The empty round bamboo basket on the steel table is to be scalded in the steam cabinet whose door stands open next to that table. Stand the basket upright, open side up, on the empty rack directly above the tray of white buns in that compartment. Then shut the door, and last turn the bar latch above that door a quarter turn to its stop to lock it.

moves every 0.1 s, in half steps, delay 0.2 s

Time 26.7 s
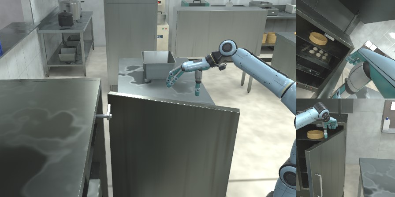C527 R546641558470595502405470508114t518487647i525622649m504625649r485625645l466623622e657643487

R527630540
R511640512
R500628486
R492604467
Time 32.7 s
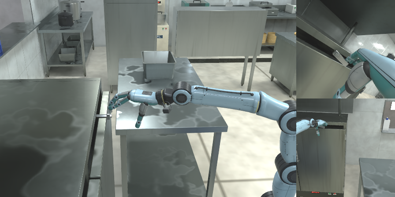C527 R478659515443582510419442514114t518487647i524623649m505625649r485625645l466623622e643644494

R504560459
R503548455i501502499
R505536453
R504526459i502503499
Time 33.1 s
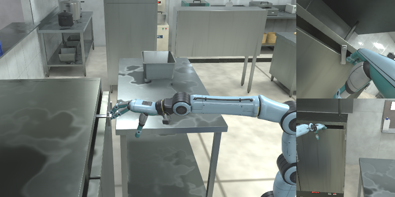C527 R479668510443582510420442514114t518487647i524623649m505625649r485625645l466623622e645644494

R503516464i502504499
R500510476
hold
Ri504502499
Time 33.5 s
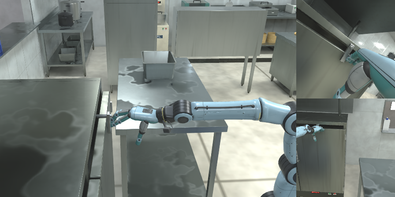C527 R479672505443582510419443515114t518487647i524624648m505625649r485625645l466623622e646645493

hold
hold
Ri506501500
R501502497
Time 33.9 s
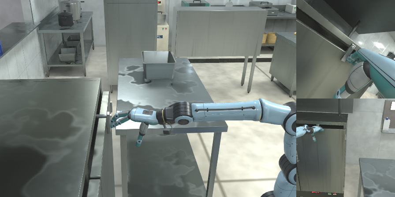C527 R479672504443582510420443516114t518487647i522624648m505625649r485625645l466623622e646645493

R509502511i507502500
R522500526i508501500
R547496534
R574490535
R599486532i497499500
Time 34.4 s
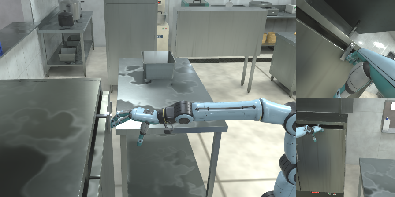C527 R482673507444582509419443515114t518487647i530626648m505625649r485625645l466623622e648644493

R614486530i495499500
R616484526
R609486523
R590490519
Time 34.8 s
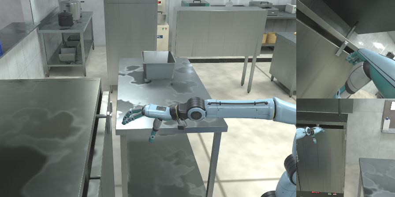C527 R498670511443582509420442514114t518487647i526625648m505625649r485625645l466623622e663645491

R568492515
R542494508
hold
R508498502
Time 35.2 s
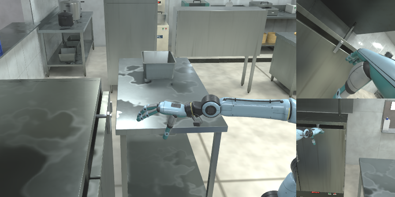C527 R510669514443582509419442514114t518487647i525625648m505625649r485625645l466623622e674646489

hold
hold
hold
R500500500
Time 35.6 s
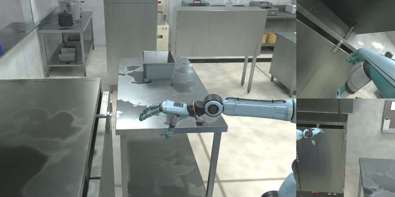C527 R511669514444582510419443514114t518487647i525625648m505625649r485625645l466623622e675646488

hold
hold
hold
hold
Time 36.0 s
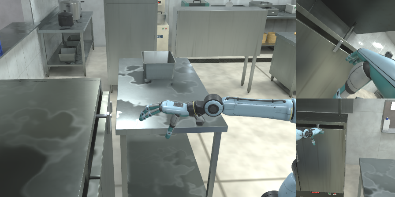C527 R511669514444582510419443514114t518487647i525625648m505625649r485625645l466623622e675646488

hold
